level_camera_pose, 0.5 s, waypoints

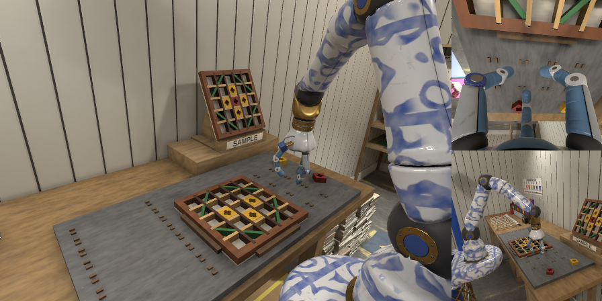R 221 368 700, -2 100 2, -26 -3 96, 51, tips 0 -33 146, 29 17 146, -29 16 146. Base. Camera 452, 2 39 92, 100 -4 0
R555592425498600502474497596051t500500500i500500500m500500500 B500500500

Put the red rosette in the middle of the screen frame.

R583595446499600500498500600051
